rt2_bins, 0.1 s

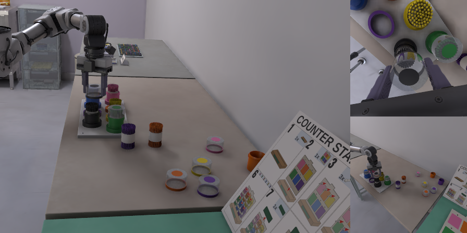R 559 -95 140, 1 0 -100, 77 -64 1, 57. Base. Camera 327 -1337 544, 37 86 -36, 93 -37 8

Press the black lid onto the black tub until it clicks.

0 128 128 123 128 128 128 125 128 128 128
